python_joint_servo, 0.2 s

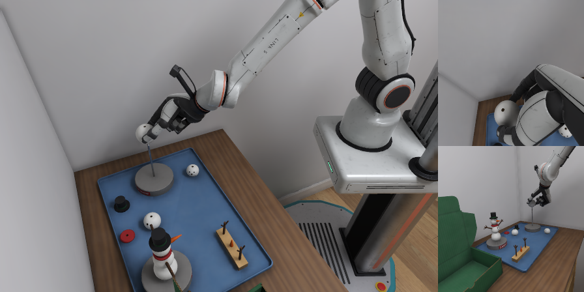R joints -11 20 118 100 -32 22, 734 32 228, 73 28 -62, 13 -95 -28, 33, tips 21 29 176, 21 103 178, 9 65 89, -15 61 79, -31 60 72. Torso joints 583. Base. Camera 544 743 814, -2 -74 -67, -100 2 1
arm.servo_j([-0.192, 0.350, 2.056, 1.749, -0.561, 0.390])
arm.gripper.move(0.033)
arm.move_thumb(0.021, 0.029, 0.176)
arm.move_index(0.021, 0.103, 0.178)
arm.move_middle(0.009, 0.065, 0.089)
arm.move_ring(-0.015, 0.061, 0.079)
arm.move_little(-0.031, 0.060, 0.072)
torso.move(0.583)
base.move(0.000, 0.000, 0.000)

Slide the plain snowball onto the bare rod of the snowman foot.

arm.servo_j([-0.193, 0.367, 2.057, 1.719, -0.566, 0.427])
arm.gripper.move(0.018)
arm.move_thumb(0.022, 0.048, 0.173)
arm.move_index(0.023, 0.085, 0.174)
